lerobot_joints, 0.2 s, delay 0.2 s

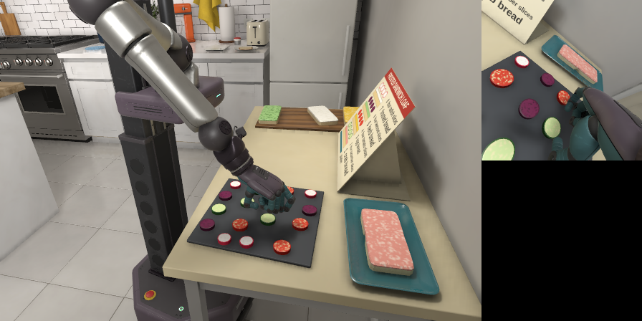R joints 77 63 42 112 36 -3 -106, 452 -214 39, 1 0 -100, 98 18 1, 30, tips 16 15 107, 16 78 108, 6 44 74, -10 40 66, -21 39 60. Torso joints 768. Base. Camera 683 -800 522, -40 78 -47, 90 44 -4
{"j1.pos": 76.8, "j2.pos": 63.3, "j3.pos": 41.8, "j4.pos": 111.7, "j5.pos": 35.8, "j6.pos": -2.9, "j7.pos": -106.0, "grip.pos": 32, "thumb_x.pos": 16.0, "thumb_y.pos": 15.5, "thumb_z.pos": 107.1, "index_x.pos": 15.8, "index_y.pos": 78.3, "index_z.pos": 107.8, "middle_x.pos": 6.1, "middle_y.pos": 43.6, "middle_z.pos": 74.0, "ring_x.pos": -10.4, "ring_y.pos": 40.1, "ring_z.pos": 66.1, "little_x.pos": -21.1, "little_y.pos": 38.9, "little_z.pos": 59.7, "t1.pos": 767.6, "forward.pos": 0.0, "left.pos": 0.0, "turn_left.pos": 0.0}

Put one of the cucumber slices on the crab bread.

{"j1.pos": 77.3, "j2.pos": 64.7, "j3.pos": 41.9, "j4.pos": 111.6, "j5.pos": 35.1, "j6.pos": -3.8, "j7.pos": -106.4, "grip.pos": 32, "thumb_x.pos": 15.8, "thumb_y.pos": 15.6, "thumb_z.pos": 107.3, "index_x.pos": 15.6, "index_y.pos": 78.3, "index_z.pos": 107.7, "middle_x.pos": 6.1, "middle_y.pos": 43.6, "middle_z.pos": 73.9, "ring_x.pos": -10.6, "ring_y.pos": 40.1, "ring_z.pos": 66.1, "little_x.pos": -21.5, "little_y.pos": 38.9, "little_z.pos": 59.4, "t1.pos": 767.5, "forward.pos": -0.1, "left.pos": -0.2, "turn_left.pos": 0.0}
